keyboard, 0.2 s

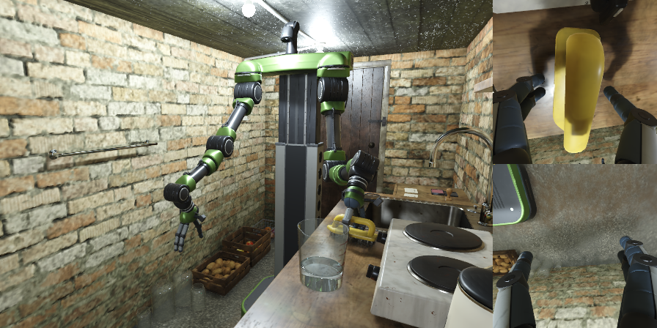R -236 522 1202, 0 100 0, -47 0 -88, 126, tips 0 -75 146, 12 74 147, -12 74 147. L 344 387 949, -4 100 -8, -64 -9 -77, 89, tips 0 54 146, 12 -53 147, -12 -53 147. Camera 1326, 0 16 99, 100 1 0

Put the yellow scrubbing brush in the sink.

L> r1 e1 x8 thumb 0 -6 0 index 0 7 0 middle 0 7 0
